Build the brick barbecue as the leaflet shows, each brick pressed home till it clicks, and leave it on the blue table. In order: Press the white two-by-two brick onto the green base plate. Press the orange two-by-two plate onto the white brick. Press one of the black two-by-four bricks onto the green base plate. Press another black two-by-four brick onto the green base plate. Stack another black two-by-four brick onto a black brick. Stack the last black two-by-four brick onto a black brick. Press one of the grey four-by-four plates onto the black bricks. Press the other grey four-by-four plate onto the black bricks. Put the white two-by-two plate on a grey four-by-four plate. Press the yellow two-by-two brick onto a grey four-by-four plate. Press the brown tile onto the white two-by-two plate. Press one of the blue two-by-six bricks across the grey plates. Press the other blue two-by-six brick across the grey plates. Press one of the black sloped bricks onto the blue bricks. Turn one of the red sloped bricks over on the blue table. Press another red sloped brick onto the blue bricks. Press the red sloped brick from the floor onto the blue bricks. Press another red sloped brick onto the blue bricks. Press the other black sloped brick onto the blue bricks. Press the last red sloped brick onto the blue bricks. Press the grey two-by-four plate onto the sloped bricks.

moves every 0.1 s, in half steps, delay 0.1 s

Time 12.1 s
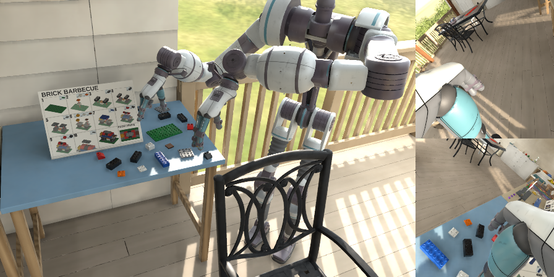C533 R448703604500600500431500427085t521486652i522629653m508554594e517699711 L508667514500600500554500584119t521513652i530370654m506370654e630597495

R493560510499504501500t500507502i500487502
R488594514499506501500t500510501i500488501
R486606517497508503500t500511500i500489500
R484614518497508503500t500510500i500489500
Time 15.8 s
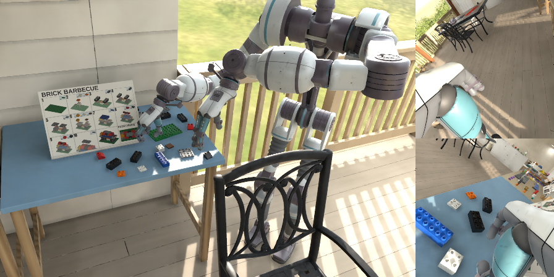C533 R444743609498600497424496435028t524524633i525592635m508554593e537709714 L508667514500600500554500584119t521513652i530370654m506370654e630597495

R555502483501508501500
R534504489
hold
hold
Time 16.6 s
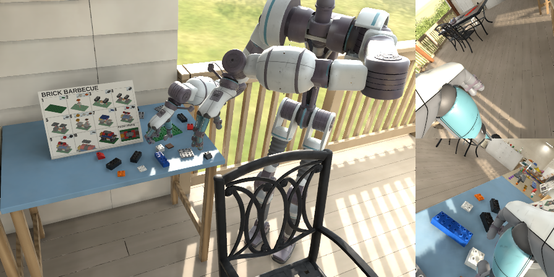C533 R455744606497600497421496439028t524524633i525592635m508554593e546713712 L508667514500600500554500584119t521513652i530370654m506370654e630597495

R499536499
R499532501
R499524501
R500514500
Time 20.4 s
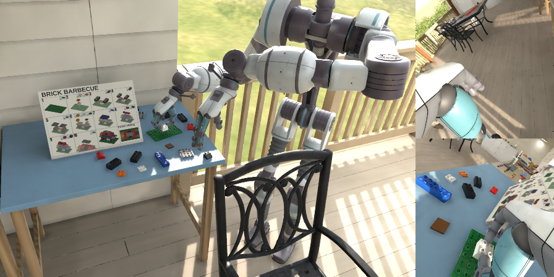C533 R456745642497600498418496442013t525534633i527580636m509556579e561702736 L508667514500600500554500584119t521513652i530370654m506370654e630598495

R500530506
R500524500
R500514497
hold
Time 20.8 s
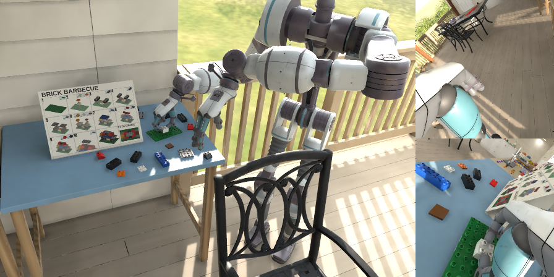C533 R457750645497600498418496443013t525534633i527580636m509556579e564702737 L508667514500600500554500584119t521513652i530370654m506370654e630597495

hold
hold
R501504499503500500500
R501500499503502500500
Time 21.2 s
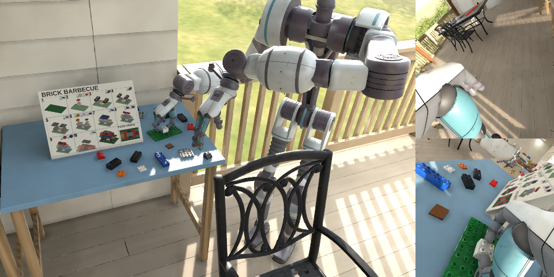C533 R457750645497600498418496443013t524534633i527580636m509556579e564702737 L508667514500600500554500584119t521513652i530370654m506370654e630598495

R503500497
hold
R503502497
R501506499
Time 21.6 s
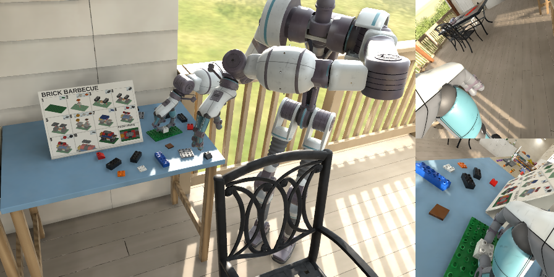C533 R457750645497600499417497444013t524534633i527580636m509556579e565703737 L508667514500600500554500584119t521513652i530370654m506370654e630598495

R501512499
R500520500
R500524500
R500520500
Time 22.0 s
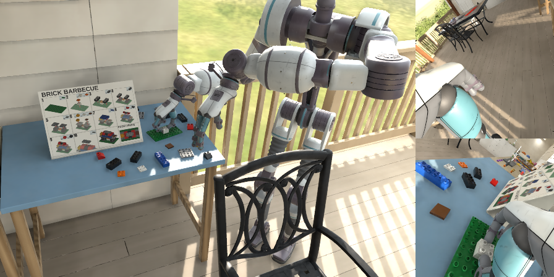C533 R457751645496600499418496444013t524534633i527580636m509556579e565703736 L508666514500600500554500584119t521513652i530370654m506370654e630597495

R500512500
R500504500
R499502499
hold
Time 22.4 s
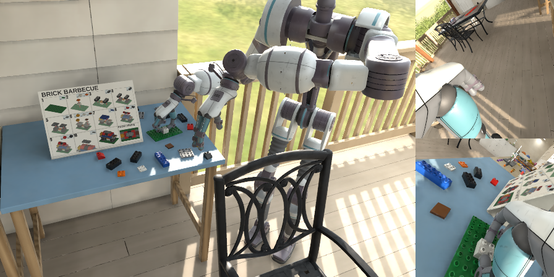C533 R457752645497600499418497444013t524534633i527580636m509556579e565703736 L508667514500600500554500584119t521513652i530370654m506370654e630598495

hold
hold
R500502500t501509497i501488495
R500500500t500503499i500496499
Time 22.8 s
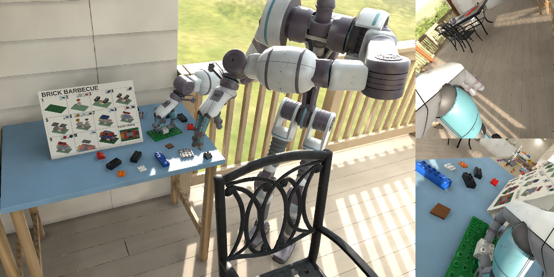C533 R457751645497600499418497444013t524534633i527580636m509556579e565703736 L508666514500600500554500584119t521513652i530370654m506370654e630597495

Rt500499500i501500500
R500500500i500501500
R500498500t500499500
R500490500t500499500i500501500
R497468494t500496501i500503500
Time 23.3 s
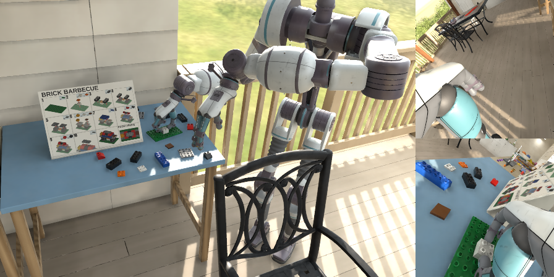C533 R457751645497600499418497444016t524533633i527582636m509556579e565703736 L508667514500600500554500584119t521513652i530370654m506370654e630597495

R493446484499502499500t500493500i499508499m500499504
R478450454499506499500t500491501i498510499m500500507
R466470424497510497500t500495500m500500507
R457484403497512497500t500499499i499503500m500500507
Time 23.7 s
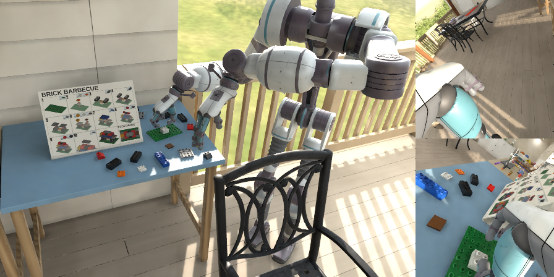C533 R455743641497600498416496445026t524525634i526589635m509555583e560704734 L508666515500600500554500584119t521513652i530370654m506370654e630597495

R455486402497512497500m500499506
R455488402497512500500m500499505
R457490403497514500500
R457494403496514499500
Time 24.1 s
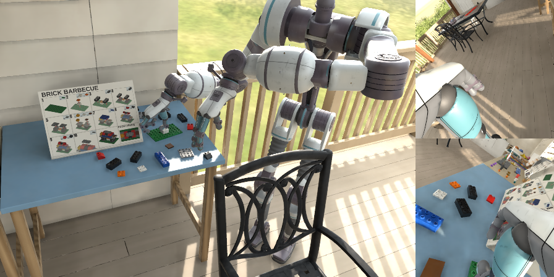C533 R446740621499600496412497452028t524524633i525592635m509554591e547711716 L508667514500600500554500584119t521513652i530370654m506370654e630597495

R457496403496512499500m500500501
R458502402496512499500
R458504402497512500500
R458508402497512500500
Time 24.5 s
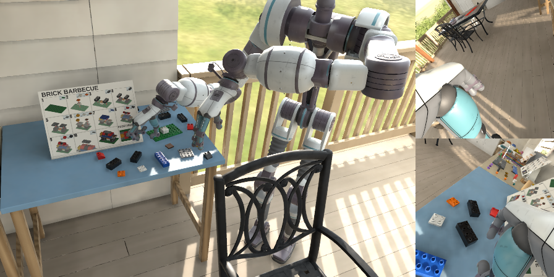C533 R438739601500600494408497461028t524524633i525592635m509554593e537716696 L508667514500600500554500584119t521513652i530370654m506370654e630597495

R457508403496512501500
R457512403494514500500
R457516403494514500500
R458518402496512499500
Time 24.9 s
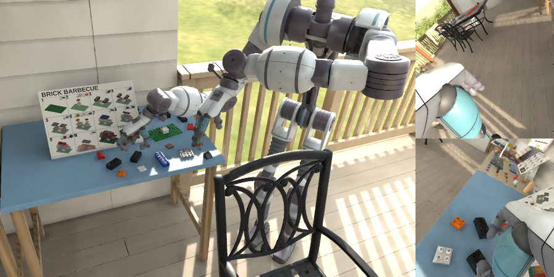C533 R429741581500600491405498469028t524524633i525592635m509554593e530717674 L508667514500600500554500584119t521513652i530370654m506370654e630597495

R461520407497512500500
R467520423496510501500
R477520444497508503500
R488514473499504501500
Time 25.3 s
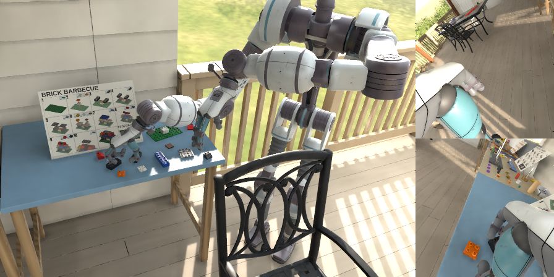C533 R421745562501599489403498477028t524524633i525592635m509554593e525714655 L508667514500600500554500584119t521513652i530370654m506370654e630597495

hold
hold
R501502501
hold
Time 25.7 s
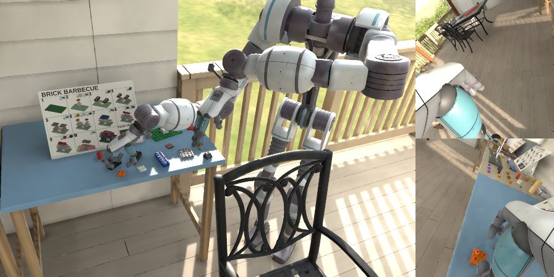C533 R420746558500599489402498479028t524524633i525592635m509554593e525714651 L508667514500600500554500584119t521513652i530370654m506370654e630597495

hold
R500502500
R500502500
R500502500
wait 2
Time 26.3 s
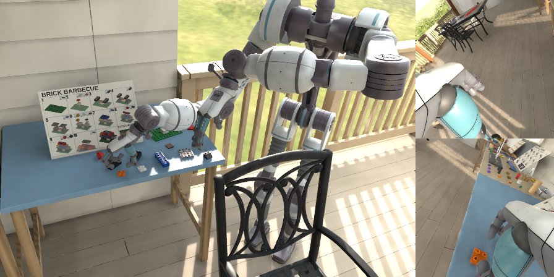C533 R420747558500599488402498479028t524524633i525592635m509554593e525714651 L508667514500600500554500584119t521513652i530370654m506370654e630597495

R500514500
R499528501
R500536503
R499530501
R500526500
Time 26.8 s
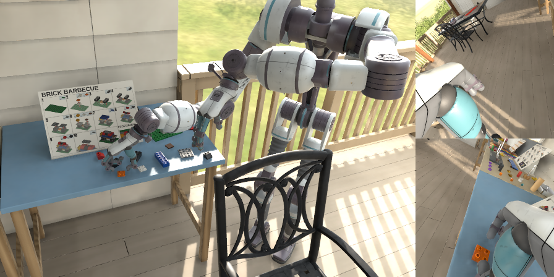C533 R420751558500599489402498479028t524524633i525592635m509554593e526714651 L508667514500600500554500584119t521513652i530370654m506370654e630598495

R500520500
R500510500
hold
hold
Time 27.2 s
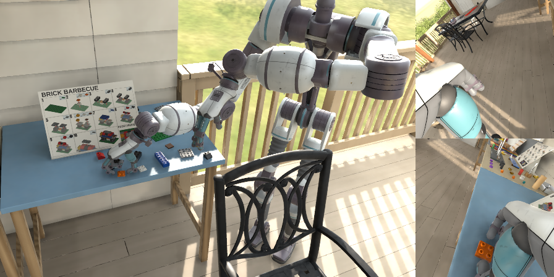C533 R420755558500599488402498479028t524524633i525592635m509554593e526715651 L508667514500600500554500584119t521513652i530370654m506370654e630597495

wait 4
R499498501t500503500i500496500
Rt500506500i500493500
Rt500509500i501491500
Rt500510500i501490500
Rt500508500
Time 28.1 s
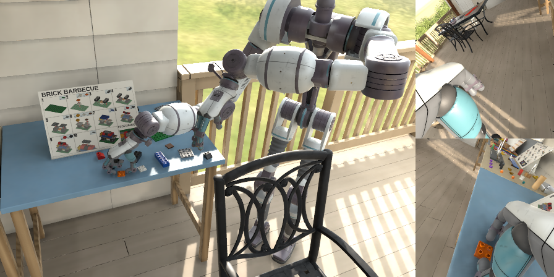C533 R419755559500599488402498479019t524530633i525586635m509554593e526714651 L508667514500600500554500584119t521513652i530370654m506370654e630597495

Rt500506500i500495500
Rt500495499i500498499
Rt501497498i501495497m500500497
R500502500t501502497i501493496m500499496
